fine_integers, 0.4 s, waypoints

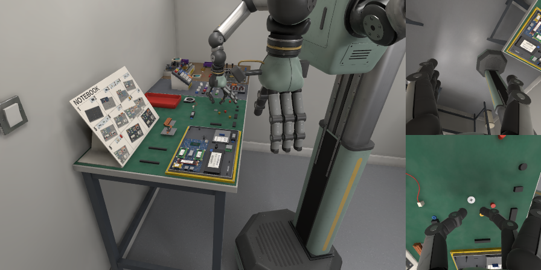R 329 -441 59, 0 0 -100, -93 36 0, 24, tips 0 -21 145, 23 102 129, 0 20 147, -23 102 129. L 396 360 360, 0 0 -100, 1 -100 0, 126, tips 0 76 145, 23 -74 147, 0 -74 147, -23 -74 147. Base. Camera 615 798 620, -14 -84 -52, -99 17 0
32858,-44098,5950,17776,-25882,-35,2372,0,-2143,14484,2303,10230,12938,0,1999,14688,-2303,10219,12889,39592,36009,35979,-31371,-126,-5,12610,0,7573,14487,2303,-7402,14656,0,-7402,14656,-2303,-7403,14656,0,0,0

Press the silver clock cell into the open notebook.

32999,-44790,3456,17769,-25871,38,2382,0,-2127,14480,2303,10238,12929,0,2012,14683,-2303,10225,12861,39672,36025,35945,-31386,-127,5,12610,0,7573,14487,2303,-7402,14656,0,-7402,14656,-2303,-7403,14656,5,-1,3
